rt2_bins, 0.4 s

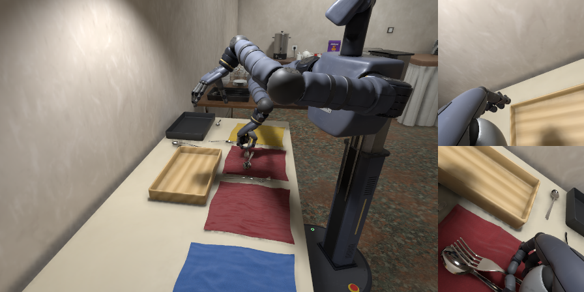R 357 -190 851, -12 16 -98, 91 -38 -17, 0, tips 18 36 106, 20 53 109, 7 45 64, -10 42 57, -22 41 52. L 548 -71 1130, 0 0 -100, -100 0 0, 96, tips 15 12 123, 21 -106 124, 4 -106 125, -13 -107 122, -28 -104 102. Base. Camera 685 865 1409, -16 -88 -44, -98 18 -1

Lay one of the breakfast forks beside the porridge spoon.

0 127 146 128 128 128 128 254 128 128 128 128 128 128 128 128 128 128 128 128 128 128 128 128 128 128 128 128 128 0 128 128 128 128 128 128 128 128 128 128 128 128 128 128 128 128 128 128
